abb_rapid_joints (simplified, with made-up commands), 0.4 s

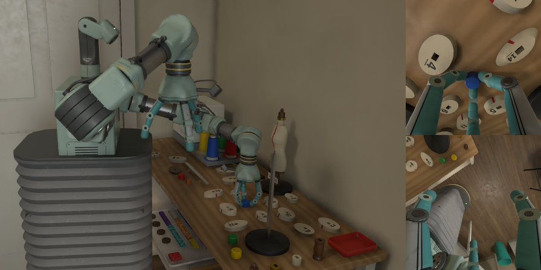R joints 170 74 -129 115 -125 160 -73, 278 -420 397, 0 0 -100, -71 -71 0, 142, tips 0 -82 147, 71 41 147, -71 41 147. L joints 74 2 -83 63 -141 107 116, 559 -28 21, -1 0 -100, 0 100 0, 26, tips 0 19 147, 19 -11 147, -19 -11 147. Torso joints 309. Base. Camera 206 -1383 696, 13 95 -29, 99 -13 3
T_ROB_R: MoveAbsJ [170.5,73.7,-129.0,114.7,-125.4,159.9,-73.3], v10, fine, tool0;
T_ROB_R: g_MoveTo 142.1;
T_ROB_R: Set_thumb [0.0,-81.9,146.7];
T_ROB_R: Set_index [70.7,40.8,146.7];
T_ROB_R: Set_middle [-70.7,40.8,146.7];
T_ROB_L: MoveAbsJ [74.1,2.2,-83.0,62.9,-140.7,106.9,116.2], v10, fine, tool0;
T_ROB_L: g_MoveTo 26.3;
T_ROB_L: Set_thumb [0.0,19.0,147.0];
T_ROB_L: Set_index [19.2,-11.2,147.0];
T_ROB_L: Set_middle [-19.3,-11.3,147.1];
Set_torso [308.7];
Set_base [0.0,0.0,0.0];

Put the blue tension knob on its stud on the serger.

T_ROB_R: Set_thumb [0.0,-81.8,146.7];
T_ROB_R: Set_index [70.7,40.8,146.8];
T_ROB_R: Set_middle [-70.7,40.8,146.8];
T_ROB_L: MoveAbsJ [74.2,2.2,-83.0,63.0,-140.7,107.1,116.5], v10, fine, tool0;
T_ROB_L: g_MoveTo 7.9;
T_ROB_L: Set_thumb [0.0,5.7,139.9];
T_ROB_L: Set_index [-1.0,-0.2,135.9];
T_ROB_L: Set_middle [0.4,0.1,135.7];
